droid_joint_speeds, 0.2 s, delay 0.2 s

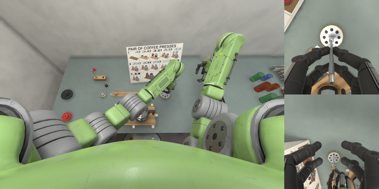R joints 24 -12 86 36 125 142 -79, 483 -374 261, 0 1 -100, -100 0 0, 37, tips 18 -27 146, 18 27 146, -18 27 146, -18 -27 146. L joints -45 22 31 40 143 114 -128, 458 -177 125, 0 -1 -100, -71 -71 0, 1, tips 18 7 147, 18 -9 147, -18 -6 145, -18 6 145. Torso joints 832. Base. Head 0 66. Camera 93 -2 856, 40 0 -91, 0 -100 0

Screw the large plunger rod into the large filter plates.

[0.00, -0.01, 0.01, 0.01, 0.00, 0.00, 0.00, 0.71, 0.000, 0.000, 0.000, 0.000, 0.000, 0.000, 0.000, 0.000, 0.000, 0.000, 0.000, 0.000, 0.00, 0.05, -0.08, -0.05, 0.03, -0.06, 0.03, 1.00, 0.000, 0.000, 0.000, 0.000, 0.000, 0.000, 0.000, 0.000, 0.000, 0.000, 0.000, 0.000, 0.000, 0.000, 0.000, 0.00, 0.00, 0.00]
